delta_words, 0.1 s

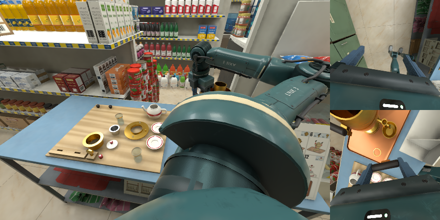R 167 317 503, 18 98 9, 47 0 -89, 69. L -545 253 -222, 0 100 0, 46 0 89, 110. Base. Head -63 38. Camera 1386, 0 62 79, 100 0 0

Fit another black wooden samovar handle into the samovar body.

R right 58 up 15 away 21 cw 7 tipright 1 close 6 L down 1 B500500500 E501500
